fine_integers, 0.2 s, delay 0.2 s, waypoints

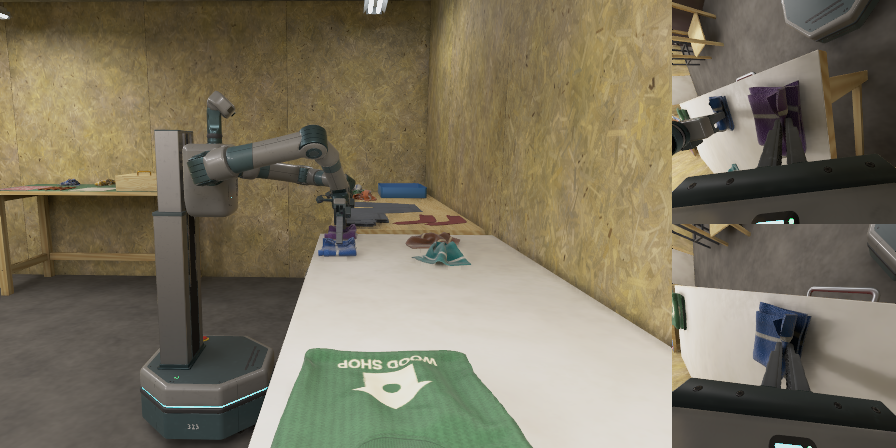R 582 -216 835, -1 -66 -75, 1 75 -66, 7. L 599 102 835, -5 -66 -75, 6 75 -66, 8. Base. Camera 586 -2059 1206, -1 99 -16, 100 1 0
58206,-21634,83543,-118,-29368,11075,744,59862,10243,83467,-1131,-29105,10952,752,0,0,0

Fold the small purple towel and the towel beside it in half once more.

58223,-21591,83332,-102,-29362,11174,658,59981,10318,83276,-1100,-29056,11122,670,6,-22,2
